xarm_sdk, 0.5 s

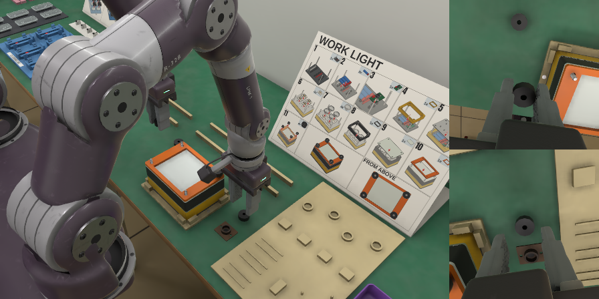R 409 -133 856, 1 1 -100, 2 -100 -1, 38. L 385 135 928, 1 0 -100, 2 -100 0, 25. Base. Camera -6 -555 1543, 48 56 -67, 76 -65 0
right.set_servo_cartesian([409.0, -133.2, 856.3, -179.6, -0.4, 1.3])
right.set_gripper_position(345)
left.set_servo_cartesian([385.0, 134.8, 927.7, -179.9, -0.8, 0.9])
left.set_gripper_position(224)
base.move(0.0, 0.0, 0.0)

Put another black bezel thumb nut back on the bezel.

right.set_servo_cartesian([409.8, -133.5, 856.2, -179.5, -0.4, 1.3])
left.set_servo_cartesian([321.9, 74.5, 932.5, -180.1, -0.3, 0.8])
left.set_gripper_position(142)
base.move(0.2, 0.0, 0.0)
